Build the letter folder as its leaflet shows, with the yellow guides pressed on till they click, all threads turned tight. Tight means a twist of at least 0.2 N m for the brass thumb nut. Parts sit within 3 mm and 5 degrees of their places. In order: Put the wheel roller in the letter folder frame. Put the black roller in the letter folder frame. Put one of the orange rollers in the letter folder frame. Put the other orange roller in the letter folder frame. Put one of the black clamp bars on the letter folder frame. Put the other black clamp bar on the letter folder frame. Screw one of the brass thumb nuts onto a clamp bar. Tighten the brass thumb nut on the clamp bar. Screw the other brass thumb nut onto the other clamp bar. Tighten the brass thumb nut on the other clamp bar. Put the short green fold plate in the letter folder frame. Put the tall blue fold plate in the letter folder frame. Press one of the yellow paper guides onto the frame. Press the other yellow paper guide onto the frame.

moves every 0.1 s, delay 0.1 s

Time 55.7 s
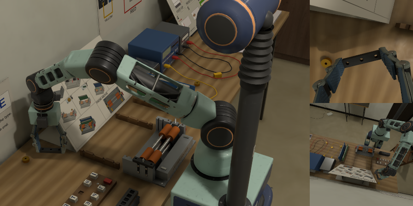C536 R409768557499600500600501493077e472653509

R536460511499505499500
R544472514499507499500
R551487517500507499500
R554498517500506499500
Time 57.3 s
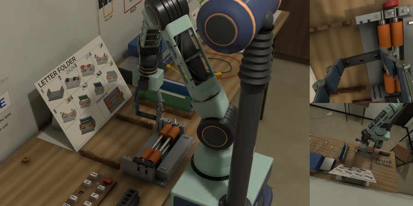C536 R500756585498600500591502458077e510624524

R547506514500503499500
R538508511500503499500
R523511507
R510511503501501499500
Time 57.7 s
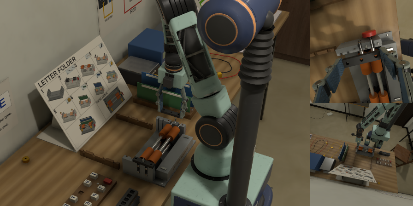C536 R519759591498600499589501454077e513626531

R503507501501501499500
hold
R500500500
hold
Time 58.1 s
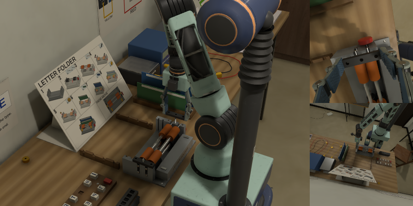C536 R520761591499600500588501453077e513626532

hold
R499505499499500500500
R499510498
R499512498
R500512499
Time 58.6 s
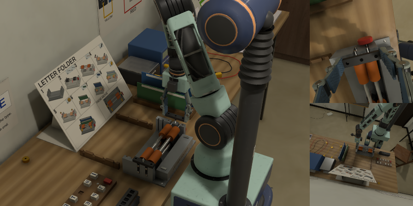C536 R520764591499600499588500453077e511628534

R500511500
R500509500
R500505500
R500502500
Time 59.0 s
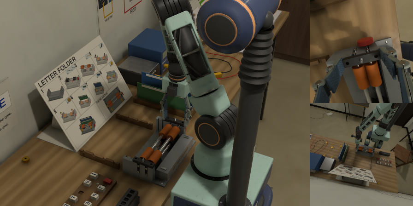C536 R520768590499600499588500453077e510630537

hold
hold
R500501500500500500513
hold
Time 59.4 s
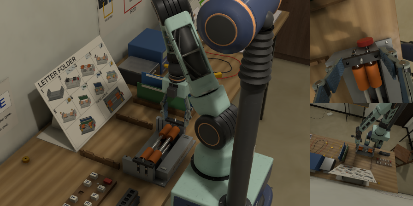C536 R520769590500600499588500453079e510630537

hold
hold
hold
hold
R500489500500499500500
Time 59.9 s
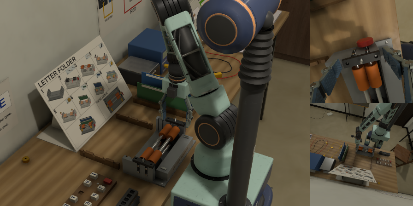C536 R520769590500600499588500453090e510630537

R497478499500498500500
R486473493500492500500
R472475486500486500500
R460485479500484500500
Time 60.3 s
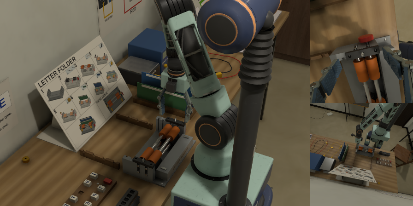C536 R516760588499600499592500461090e513624527

R451495474500484500500
R447500473500483499500
R447501473500481500500
R446502472499478500500
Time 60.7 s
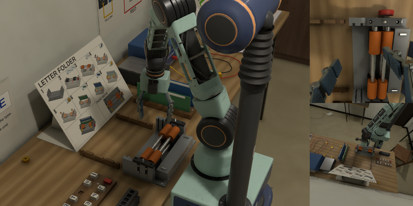C536 R495757577501600500599499486090e510623519

R447501472499477500500
R448501472500477501500e485504487
R448501472500476501500e484506488
R447501472500475501500e484507490
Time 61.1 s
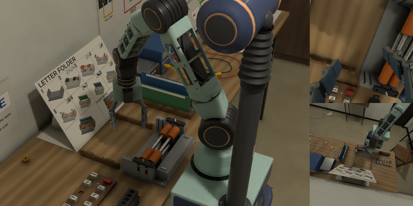C536 R475758567501600500599499516090e505624514

R448502473500475501500
R447502475500475501500
R445503478500474501500
R444505483499474501500
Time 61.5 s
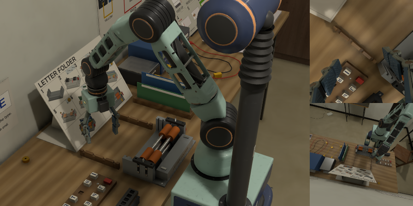C536 R448758554501600500582499557090e494630510

R444507487499474501500
R443509492500475501500
R442510496500476501500
R443512502500478501500
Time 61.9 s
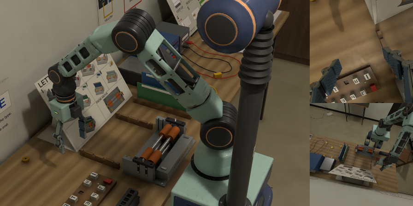C536 R423762549501600500554499584090e481642512

R443513507500479501500
R444515512500482501500
R447515514500484502500
R454514514500487502500
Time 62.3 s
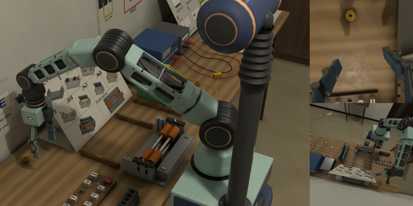C536 R398768552502600500527500596090e468662519

R463511512501491502500
R473508509501495502500
R484505506500497501500
R493502504
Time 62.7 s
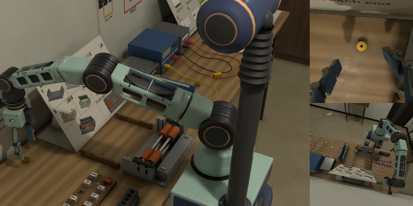C536 R384772556501600500514500599090e462680524

hold
hold
hold
R499507500500499501460
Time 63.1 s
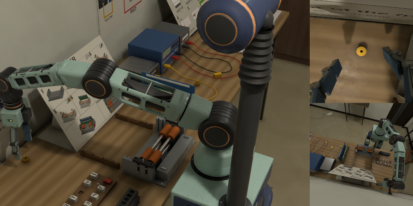C536 R383772556500600500513500599090e462680525

R499516500500498500460
R500523500500497500460
R500524501500497500466
R501519501
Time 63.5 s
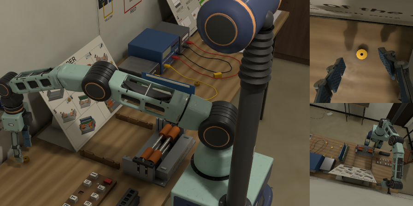C536 R383780556500600500510500600061e461685525

R500513500
R500506500
hold
hold
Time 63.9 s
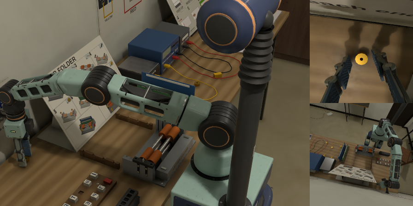C536 R383784556500600500509500600046e460687525

R500500500500500500460
R500500500500500500460
R500500500500500500460
R500500500500500500461
hold
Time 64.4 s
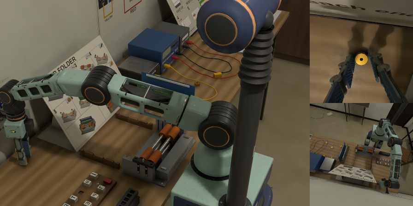C536 R383785556500600500509500600025e460687525

hold
hold
hold
R500490500501498500500
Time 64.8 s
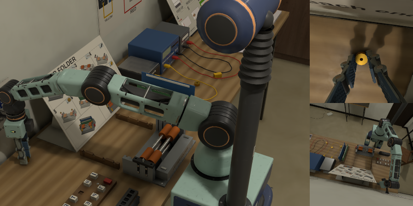C536 R383785556500600500509500600024e460687525

R501481499501494500500
R504474496500483500500
R510473492500473500500
R522472483500465500500
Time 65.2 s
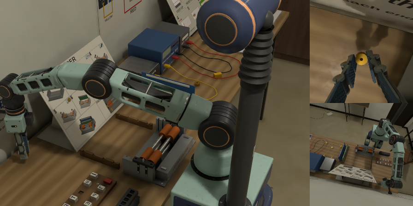C536 R385775555500600500485499599024e463676524

R532475474500461500500e521443486
R535479471500460499500
R534483473500459498500
R534485474500458498500
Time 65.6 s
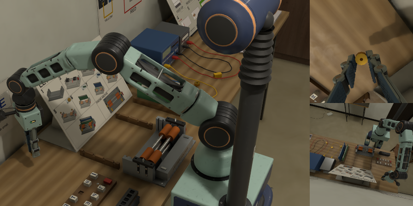C536 R399765543499600500431499572024e473653519

R534485474500458499500
R531485475500463499500
R529486476500469499500
R526488480500476499500
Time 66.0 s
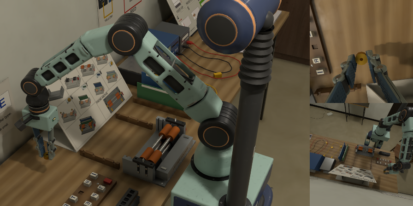C536 R411759533499600501404499529024e482642518

R521490484500482499500
R515493488500488499500
R510496492500494499500
R505498496500497499500
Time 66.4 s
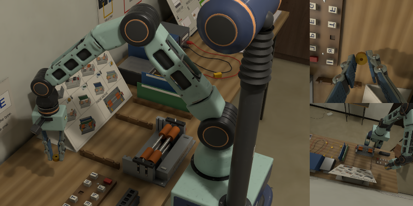C536 R420755527499600501400499504024e491634516

hold
hold
hold
B499498500
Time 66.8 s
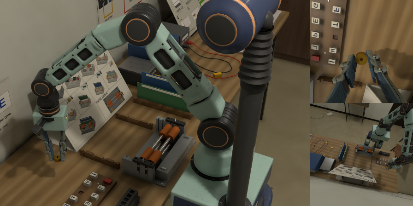C536 R421755526500600501400500503024e491634516

B496494500
B494489500
B491484500
B489480500
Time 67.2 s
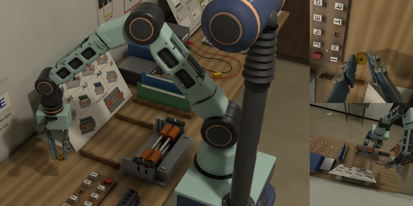C536 R424755528500600501400500503024e494634518

B487477500
B485474500
B483471500
B482468500
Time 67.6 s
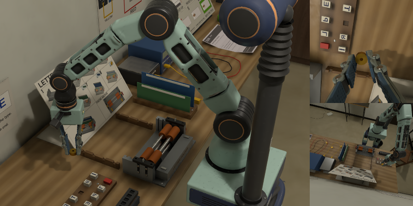C536 R434755535500600501400500503024e503634524

B481466500
B480464499
B479463499
B479463500
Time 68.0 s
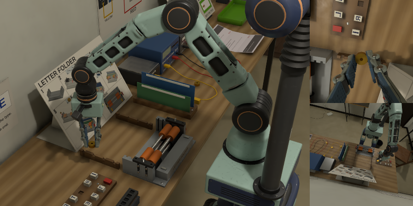C536 R451755546500600501400500503024e522634536

B479464500
B479464500
B480465500
B481466500
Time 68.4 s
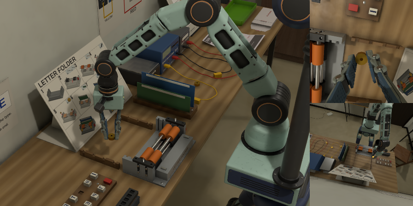C536 R467755556500600501400500503024e537634546

B482468500
B483471500
B485474500
B487477500
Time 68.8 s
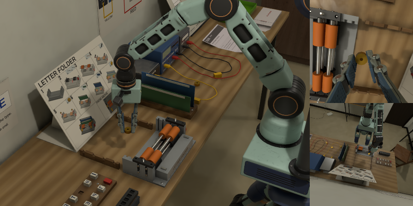C536 R479755564500600501400500503024e550634554

B490481500
B492485500
B494489500
B496494500
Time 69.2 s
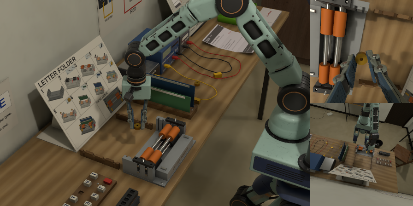C536 R486755568500600501400500503024e556634557

hold
hold
hold
hold
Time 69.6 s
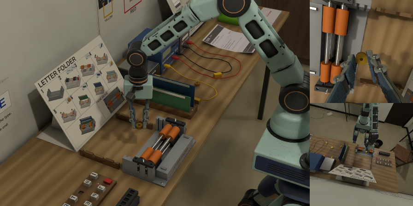C536 R486755568500600501400500503024e557634558

R500494500500496500500
R500489498500490500500
R501492490500479500500
R502498481500468500500
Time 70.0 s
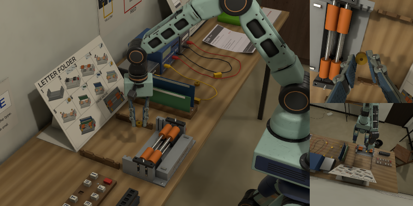C536 R487752567500600500401500486024e559633559

R504501471500461500500
R505502463500459500500
R504503464500459500500
R504503468499457500500
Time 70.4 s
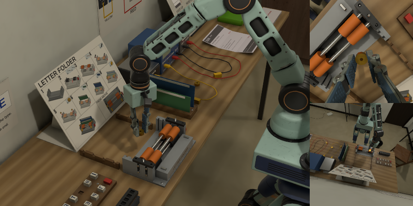C536 R488753553500600501427500432024e560632558

R504503469499457500500
R504504468499458500500
R504506470500459500500
R503507477500463500500
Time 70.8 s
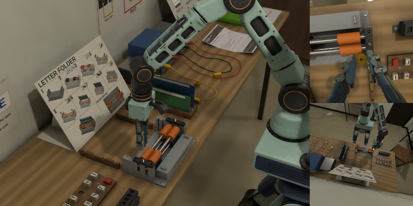C536 R490755539500600500483500401024e558633558

R502507484500468500500
R501508490499474499500e493508510
R500507495499482500500e494509513
R500506499500489500500e495507512
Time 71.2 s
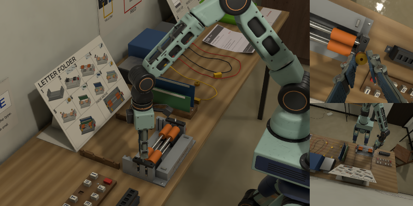C536 R491758534501600499523499403024e555636562

R500503500
hold
hold
hold
R501505501
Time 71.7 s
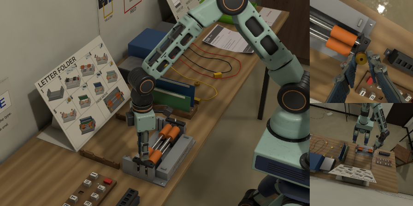C536 R491759534501600500527500404024e555637564

R501510502500499500500e496506506
R500511502e495508508
R500509501e496506506
R500509501e497505504
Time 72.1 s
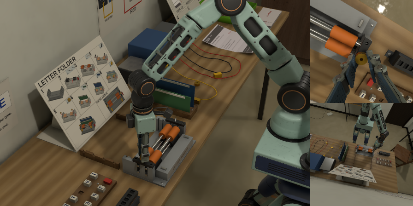C536 R491762534500600500528500404024e553639566

Re497504503
hold
hold
R501503502
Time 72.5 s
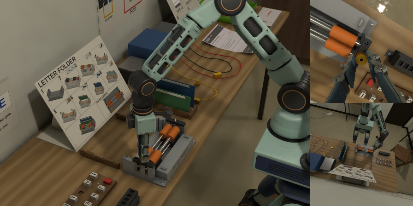C536 R491762534500600500528500404024e553639566

R501498502
R501494501
R500492499
R499495500
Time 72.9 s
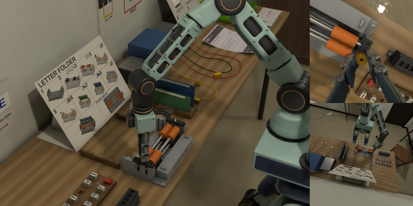C536 R491760535501600500528499404024e554638566

hold
hold
hold
R500504500
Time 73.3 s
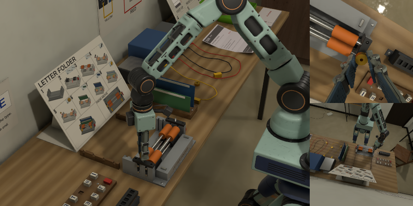C536 R491760535501600500528499404024e554638566

R500509500
R500510500
R500508500
R500505500
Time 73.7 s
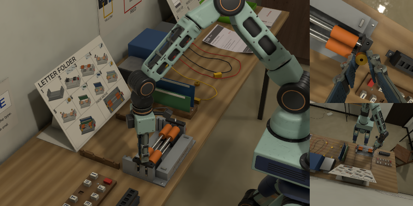C536 R491763535501600500528499404024e553640567

hold
hold
hold
hold
R500500500501524500500
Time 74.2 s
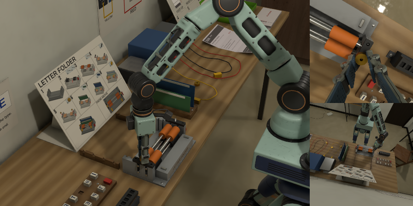C536 R491764535501600500528499404024e552640567

R500500500501548500500
R500500500500555500500
R500500500501555500500
R500500500501556500500
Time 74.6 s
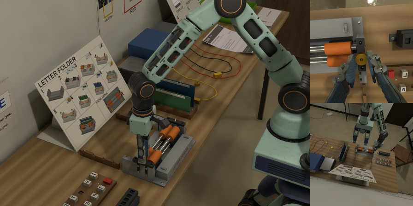C536 R491764535500600500462500408024e553638561

R500500500500555500500
R500500500501555500500
R500500500501556500500
R500500500500556500500
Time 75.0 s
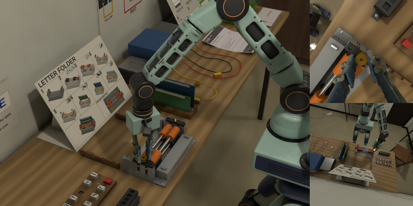C536 R491764535500600501402500478024e554635551

R500500500500556500500
R500500500500556500500
R500500500500555500500
R500500500500555500500
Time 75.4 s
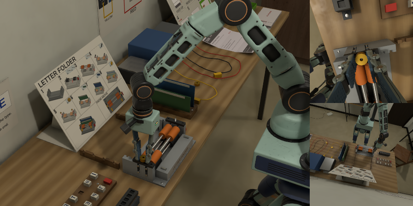C536 R491764535500600500419500559024e554634544

R500500500500555500500
R500500500500555500500e501500481
R500500500500556500500
R500500500500556500500
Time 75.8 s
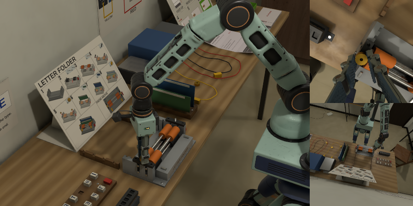C536 R491764535501600500491500600024e555634536

R500500500500556500500
R500500500500556500500
R500500500500556500500
R500500499500555501500
